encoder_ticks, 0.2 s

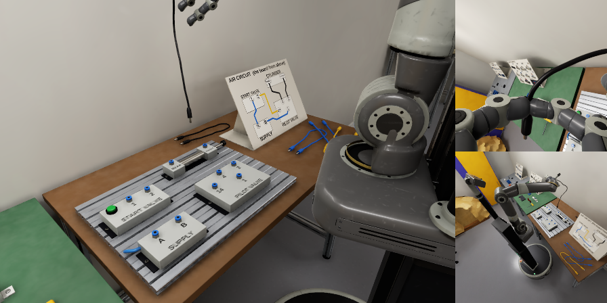R joints 3 -7 -34 111 44 85 23, 553 -82 591, 71 61 -35, 13 -61 -79, 0, tips 0 -12 158, 30 94 176, 0 6 159, -30 95 176. Torso joints 780. Base. Camera 137 617 590, 34 -80 -50, -92 -39 -1
2083,1963,1664,3315,2544,3020,2305,0,0,-12,158,30,94,176,0,6,159,-30,95,176,780,0,0,2048

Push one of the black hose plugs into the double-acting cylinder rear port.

2060,1945,1669,3381,2636,2970,2108,1,0,2,149,30,94,176,0,-16,145,-30,95,176,780,0,0,2048
